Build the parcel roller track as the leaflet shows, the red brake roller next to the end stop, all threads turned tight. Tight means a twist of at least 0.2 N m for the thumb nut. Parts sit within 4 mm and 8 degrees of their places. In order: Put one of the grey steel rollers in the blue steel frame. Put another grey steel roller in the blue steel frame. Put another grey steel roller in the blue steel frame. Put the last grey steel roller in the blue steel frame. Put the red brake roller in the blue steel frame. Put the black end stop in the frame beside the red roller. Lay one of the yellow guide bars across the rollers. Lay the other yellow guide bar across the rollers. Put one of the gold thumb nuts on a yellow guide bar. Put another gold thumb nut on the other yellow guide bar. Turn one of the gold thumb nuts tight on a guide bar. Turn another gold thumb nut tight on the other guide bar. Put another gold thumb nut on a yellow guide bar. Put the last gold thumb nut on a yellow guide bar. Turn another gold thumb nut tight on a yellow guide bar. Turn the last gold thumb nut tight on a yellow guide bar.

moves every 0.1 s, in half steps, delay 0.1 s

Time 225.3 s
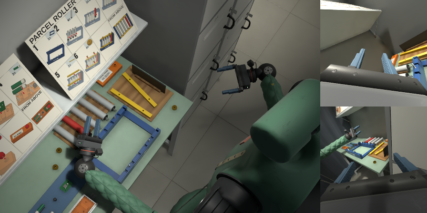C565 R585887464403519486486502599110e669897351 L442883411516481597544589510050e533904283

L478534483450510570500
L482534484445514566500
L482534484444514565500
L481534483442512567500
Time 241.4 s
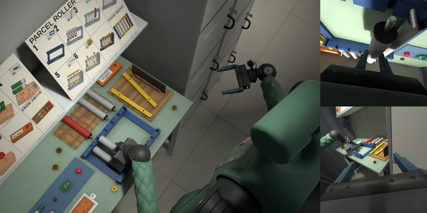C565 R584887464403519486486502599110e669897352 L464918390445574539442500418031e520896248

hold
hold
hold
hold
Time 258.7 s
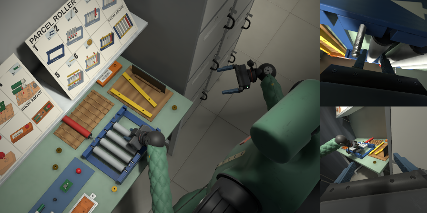C565 R585887464403519486486502599110e669897352 L479926411443572540442500418039e528902265

L501488499
L501470499
L482454500500500500511
L448450501
L414458503e444492520
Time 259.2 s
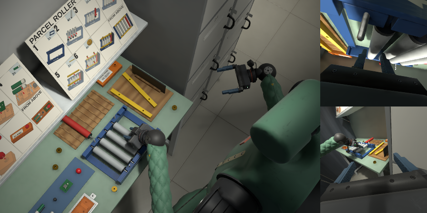C565 R585887464403519486486502599110e669897352 L478921411443572540442500418047e526902266

L395474505e439488520
L390490505e436486517
L386494504e432482519
L390498503501500499500e434482519
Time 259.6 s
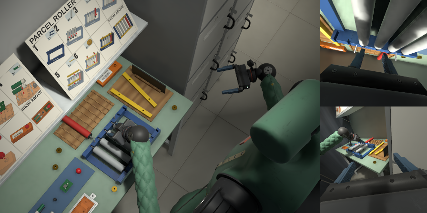C565 R584887464403519486486502599110e669897352 L455916413443572540442500418050e511898270

L387496503e433480520
L397500504499498499500e442482523
L408502506e449482524
L431508505500500500500e464488519
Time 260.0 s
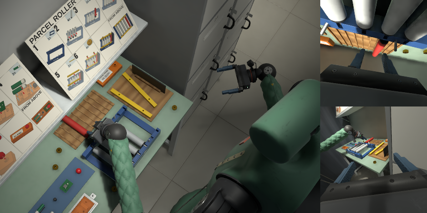C565 R584887464403519486486502599110e669897351 L433916414444573539443500418050e499895274

L453514504
L476514503
L492506500
L500500500
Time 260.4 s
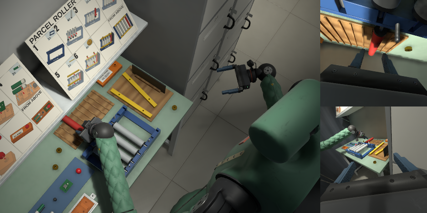C565 R584887464403519486486502599110e669897351 L423919415444573539443500418050e496894276

hold
hold
hold
hold
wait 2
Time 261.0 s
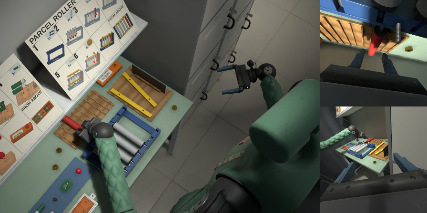C565 R584887464403519486486502599110e669897351 L424919416444573539443500418050e496894276

L493506505
L485518511
L475526515
L471530517
L474526517
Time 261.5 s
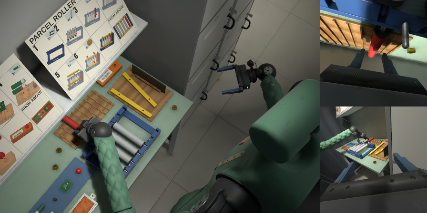C565 R584887464403519486486502599110e669897351 L420924418444573539443500418050e494893279

L479524514
L485520511e498500523
L486514509e498500520
L493506505e498500514
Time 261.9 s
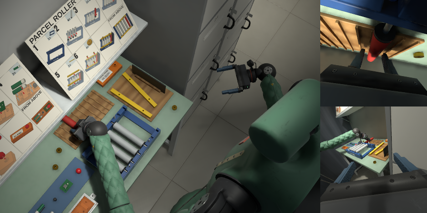C565 R584887464403519486486502599110e669897351 L415929421444573539443500418050e493893283

L497502500e498498509
hold
L501496499500500500460
L501496499500500500460
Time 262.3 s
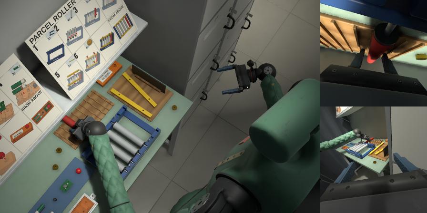C565 R585887464403519486486502599110e669897351 L415930422444573539443500418050e493893283

L501496499500500500460
L501498499500500500466
hold
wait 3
L501480499
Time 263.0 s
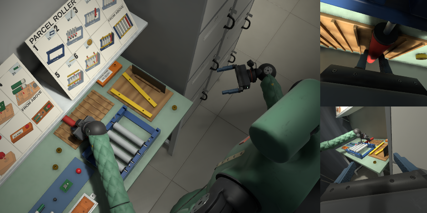C565 R584887464403519486486502599110e669897351 L415930422444573539443500418031e493893283

L501456499
L503424500e483492504
L513406498e485494505
L544414499e501502501
